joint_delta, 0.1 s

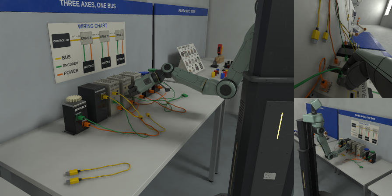R joints -65 14 91 45 -58 -115, 249 647 96, 35 74 -57, -89 45 4, 7, tips 20 37 149, 21 72 151, 8 55 76, -14 52 68. Torso joints 674. Base. Camera -1031 438 521, 94 8 -32, 9 -100 0

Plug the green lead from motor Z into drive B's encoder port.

R500504494501501498493t502511498i501490497m500500500r500500500 B500500500
